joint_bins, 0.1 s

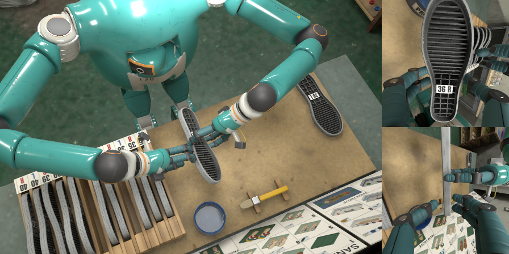R joints 99 68 -73 104 127 -52 -42, 475 -42 241, 0 71 -71, 0 71 71, 26, tips 0 -22 146, 12 21 146, -12 20 147. L joints 73 57 -44 113 -77 66 -26, 430 25 195, -2 -69 -72, -1 -72 69, 60, tips 0 41 145, 12 -38 146, -12 -35 146. Torso joints 460. Base. Camera 727 -110 1118, -35 13 -93, 38 92 -2

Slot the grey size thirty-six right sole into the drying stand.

128 128 128 128 128 128 128 54 128 128 128 128 128 128 128 128 128 128 127 128 128 128 128 128 92 128 128 128 128 128 128 128 128 128 128 128 128 128
